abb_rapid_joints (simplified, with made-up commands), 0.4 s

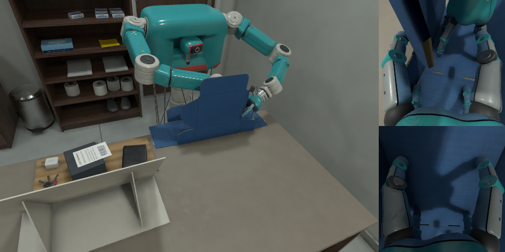R joints 81 23 -78 78 83 -81 -64, 477 -35 832, 0 0 -100, -71 71 0, 126, tips 0 -73 123, 73 0 123, 0 73 123, -73 0 123. L joints 54 49 -60 90 -62 39 -104, 512 82 882, 13 -86 -50, -65 -45 61, 126, tips 0 73 123, 71 0 124, 0 -73 123, -73 0 123. Torso joints 410. Base. Camera 1187 -490 1531, -68 33 -65, 39 92 6
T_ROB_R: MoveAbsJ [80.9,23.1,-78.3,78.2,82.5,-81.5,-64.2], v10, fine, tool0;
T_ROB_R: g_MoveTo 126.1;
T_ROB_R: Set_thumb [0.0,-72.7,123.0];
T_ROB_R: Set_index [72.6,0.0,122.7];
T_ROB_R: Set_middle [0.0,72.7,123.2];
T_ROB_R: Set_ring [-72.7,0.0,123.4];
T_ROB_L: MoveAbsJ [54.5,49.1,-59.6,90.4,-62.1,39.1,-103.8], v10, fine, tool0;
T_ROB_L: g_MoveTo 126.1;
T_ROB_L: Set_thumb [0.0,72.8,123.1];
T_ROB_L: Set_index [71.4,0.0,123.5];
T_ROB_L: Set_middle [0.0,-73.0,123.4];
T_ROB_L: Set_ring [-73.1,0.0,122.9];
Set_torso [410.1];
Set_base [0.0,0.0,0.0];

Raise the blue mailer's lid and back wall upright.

T_ROB_R: MoveAbsJ [79.7,22.4,-79.1,76.8,81.9,-80.4,-65.3], v30, fine, tool0;
T_ROB_R: g_MoveTo 117.0;
T_ROB_R: Set_thumb [0.0,-68.5,124.7];
T_ROB_R: Set_index [60.6,0.0,127.7];
T_ROB_R: Set_middle [0.0,68.8,124.2];
T_ROB_R: Set_ring [-67.7,0.0,124.8];
T_ROB_L: MoveAbsJ [53.6,46.8,-59.1,86.3,-60.9,41.1,-106.8], v50, fine, tool0;
T_ROB_L: Set_index [67.4,0.0,125.6];
T_ROB_L: Set_middle [0.0,-73.7,123.1];
T_ROB_L: Set_ring [-72.8,0.0,122.4];
Set_torso [409.2];
Set_base [-0.1,0.0,0.0];
